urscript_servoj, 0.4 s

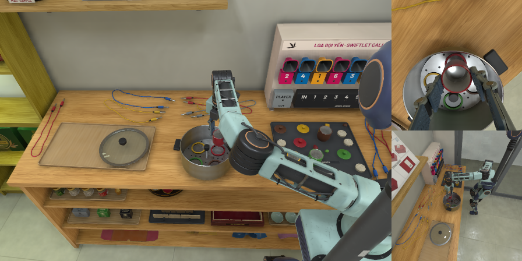R joints -79 75 -78 77 73 82 38, 477 397 130, 1 0 -100, -55 -84 -1, 55. Torso joints 402. Base. Camera -319 443 1006, 68 4 -73, 3 -100 -3
servoj([-1.3739, 1.3053, -1.3685, 1.3418, 1.2663, 1.4359, 0.6616])
rq_move(154)
set_torso([0.402])
set_base([0.000, 0.000, 0.0000])

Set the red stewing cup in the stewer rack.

servoj([-1.3692, 1.3649, -1.3211, 1.3492, 1.3149, 1.3716, 0.6532])
rq_move(162)
